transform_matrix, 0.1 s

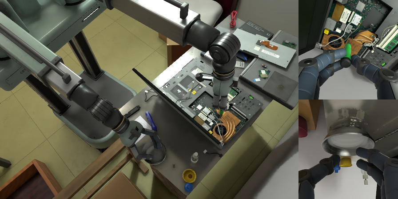R 681 -124 45, 70 10 -71, -15 99 -1, 26, tips 0 -22 146, 12 21 146, -12 21 147. L 790 135 141, 19 -1 -98, -25 97 -6, 6, tips 0 11 145, 12 -11 146, -12 -13 146. Camera 864 -259 828, -36 32 -87, 78 62 -10
right matrix: -0.697 -0.147 0.702 0.681 -0.109 0.989 0.099 -0.124 -0.708 -0.008 -0.706 0.045; gripper: 0.026; thumb: 0.000 -0.022 0.146; index: 0.012 0.021 0.146; middle: -0.012 0.021 0.147
left matrix: -0.947 -0.254 0.194 0.790 -0.261 0.965 -0.007 0.135 -0.185 -0.058 -0.981 0.141; gripper: 0.006; thumb: 0.000 0.011 0.145; index: 0.012 -0.011 0.146; middle: -0.012 -0.013 0.146

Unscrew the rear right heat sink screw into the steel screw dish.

left matrix: -0.895 0.403 0.194 0.789 0.409 0.912 -0.007 0.132 -0.180 0.073 -0.981 0.140; gripper: 0.000; thumb: 0.000 -0.003 0.138; index: 0.012 -0.001 0.142; middle: -0.012 0.002 0.140
